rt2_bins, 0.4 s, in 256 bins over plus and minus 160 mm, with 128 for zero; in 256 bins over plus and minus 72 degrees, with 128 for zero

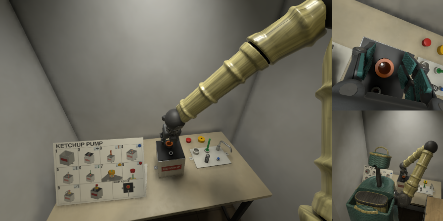R 644 -104 204, 46 3 -89, 6 -100 0, 58. Camera 139 -14 694, 85 -13 -51, -15 -99 0

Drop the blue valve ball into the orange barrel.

0 122 111 147 128 127 122 124
